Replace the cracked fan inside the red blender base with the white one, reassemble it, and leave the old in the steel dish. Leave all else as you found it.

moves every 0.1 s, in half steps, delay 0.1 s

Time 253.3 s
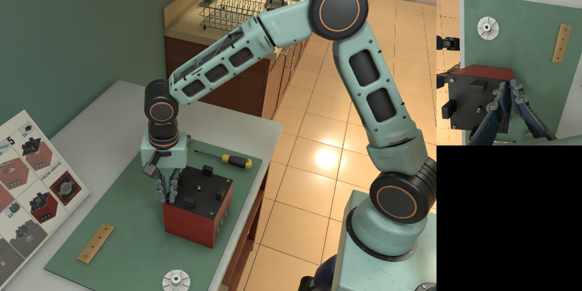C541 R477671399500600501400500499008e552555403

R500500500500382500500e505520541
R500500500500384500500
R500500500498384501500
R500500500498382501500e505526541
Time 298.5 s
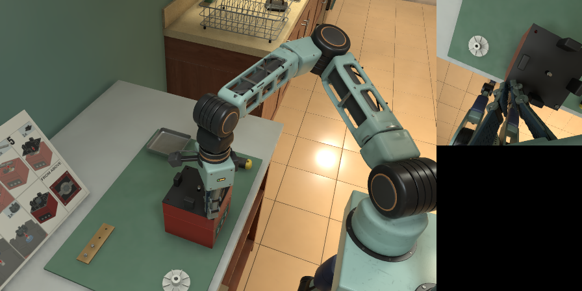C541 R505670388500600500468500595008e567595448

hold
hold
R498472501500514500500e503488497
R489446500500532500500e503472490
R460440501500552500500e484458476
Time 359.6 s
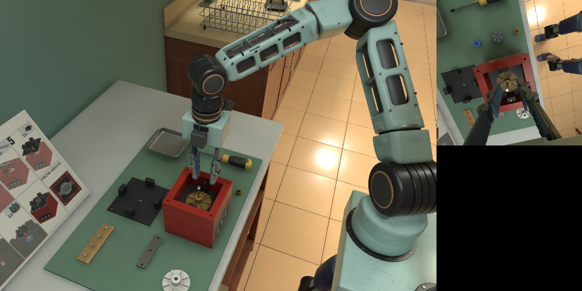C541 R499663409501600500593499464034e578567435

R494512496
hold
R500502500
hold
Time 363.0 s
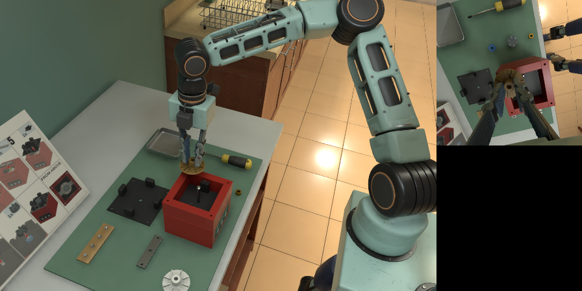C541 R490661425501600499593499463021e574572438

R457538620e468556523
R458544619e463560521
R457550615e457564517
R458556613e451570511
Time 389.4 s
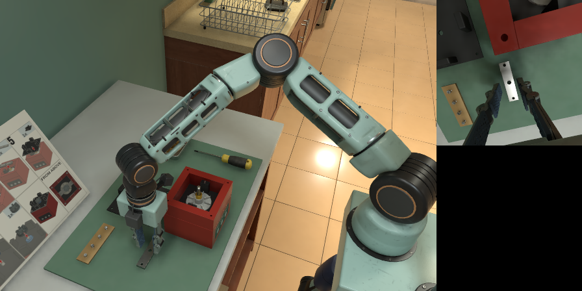C541 R466698382500600500594500465036e533589421

R500514500
R500526500500502500500
R500526500
R500518500
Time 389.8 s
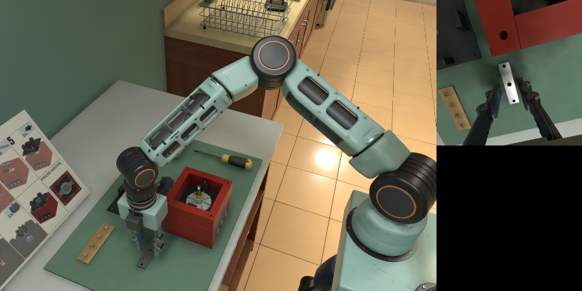C541 R466702382501600500593500464036e532591421

R500512500
R500508500
hold
hold
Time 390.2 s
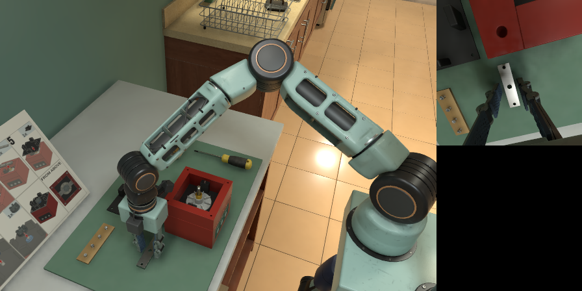C541 R466704382500600500593500464036e532592421

R500500500500500500464
hold
hold
hold
hold
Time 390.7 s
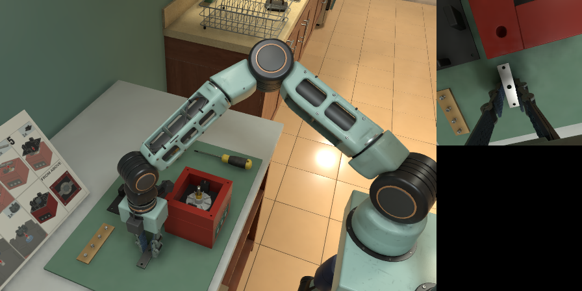C541 R466704382500600500593500464024e532592421

hold
hold
hold
R500470500
R503434501e521468505
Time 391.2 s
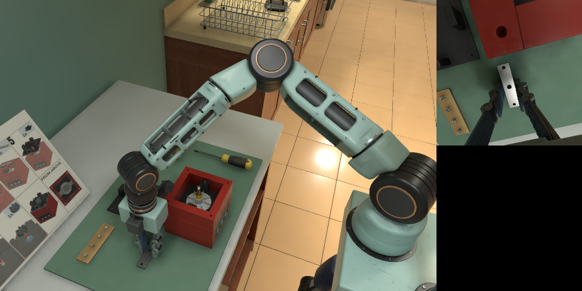C541 R466704382500600500593500464024e532592421

R503396503e534450504
R506374504e540438499
R508360505500500500500e545434495
R512360508e545438493
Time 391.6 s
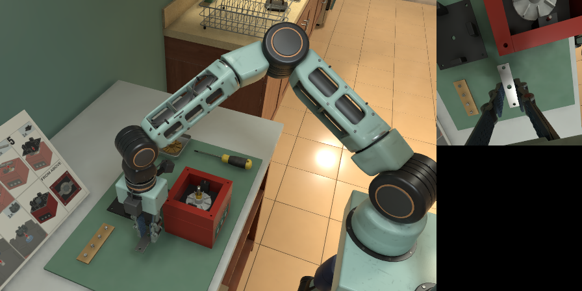C541 R466683382500600500593500464024e538582421

R514362514e546444493
R517364517e546446491
R522364519e547450488
R528364523e549452487
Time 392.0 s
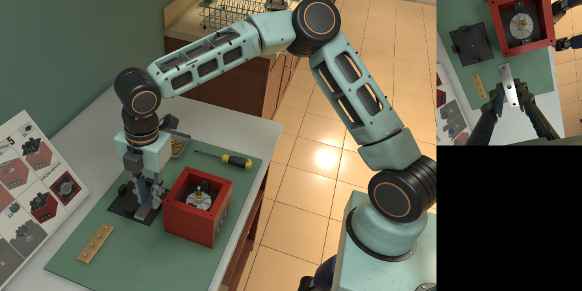C541 R470653385499600500593501464024e549569420

R536368531
R542376537
R557396547
R567430556e572474508
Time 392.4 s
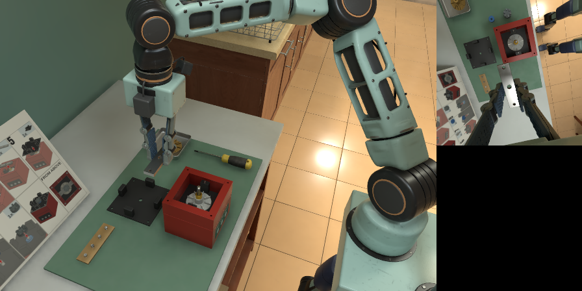C541 R477624391499600500593501464024e561558417

R566496558e568492527
R557562553
R541606540
R527626526
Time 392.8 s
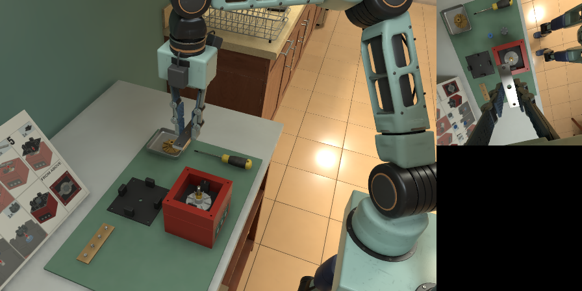C541 R491622403499600500593501464024e577555421

R518636514e502532538
R513634510e489536537
R507612506e483532528
R503588501
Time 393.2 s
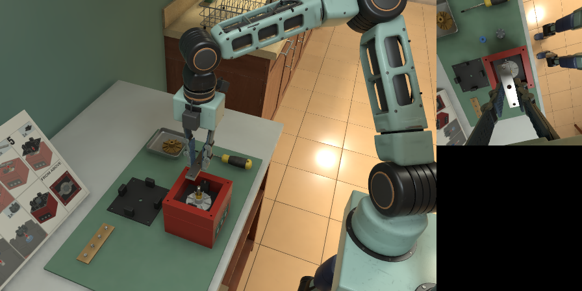C541 R496651407500600500593500464024e578561429

R500556500
R500528500
R500510500
hold
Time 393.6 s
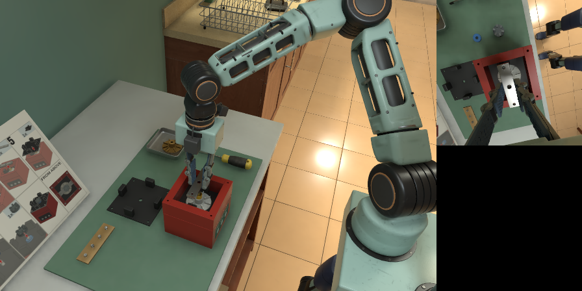C541 R496665407500600500593500464024e575565432

hold
hold
R500500500
R500504500500502500500
R500506500
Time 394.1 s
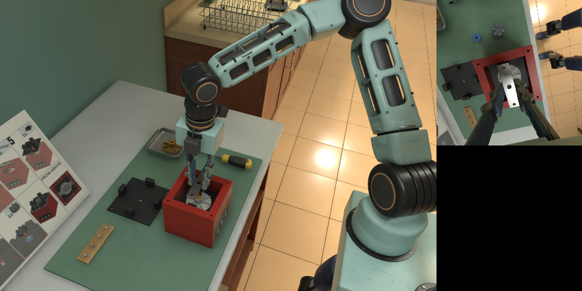C541 R496665407500600500593500464024e574565432

R500508500
R502510499
R502512499
R500510500
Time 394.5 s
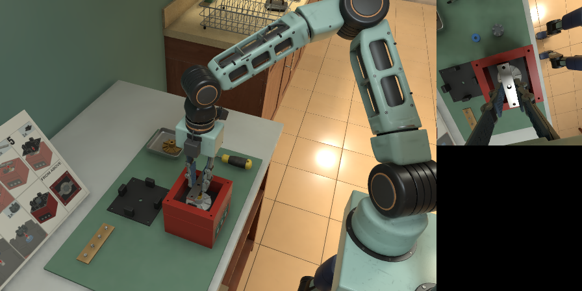C541 R496668407500600500593500463024e574566432

R500510500
R500510500
R500510500
R500510500
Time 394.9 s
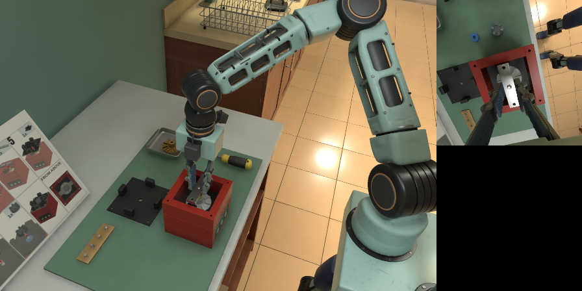C541 R496670407500600500593500463024e573567433

R500510500
R500510500
R500508500
R500506500
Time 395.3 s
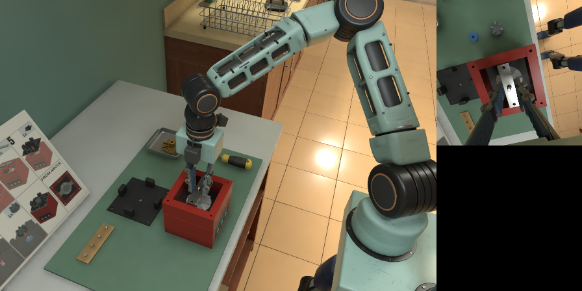C541 R496673407500600500593500463024e572568433

R500504500
R500506500
R500506500
R500500500
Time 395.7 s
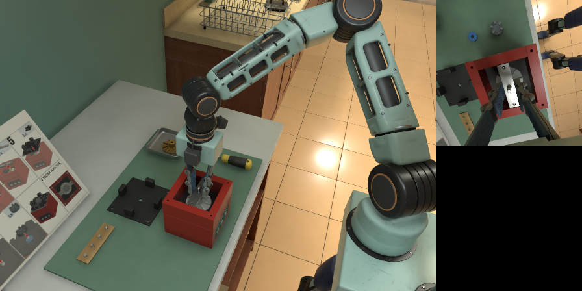C541 R496674407500600500593500463024e572568433

hold
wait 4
R500500500500500500512
hold
hold
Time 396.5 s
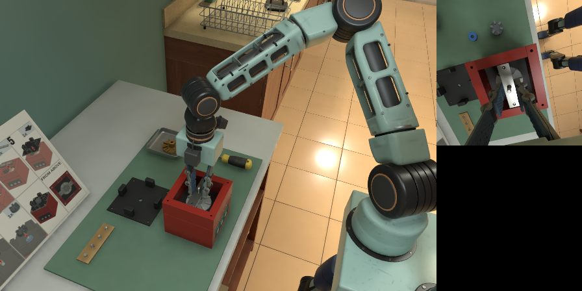C541 R496674407500600500593500463024e572568433

hold
hold
hold
R500478500
R498456501500500500540
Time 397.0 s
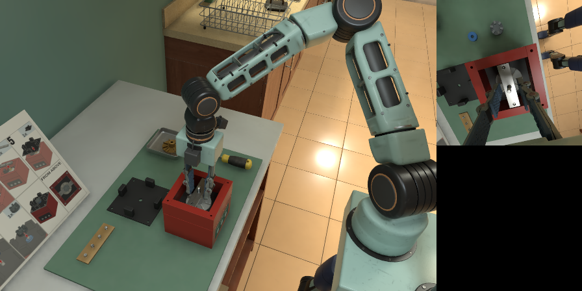C541 R496674407500600500593500463036e572568433

R485446506500500500540
R463448515500500500540
R427462528500500500540e455522500
R397480538499500498540e424544504
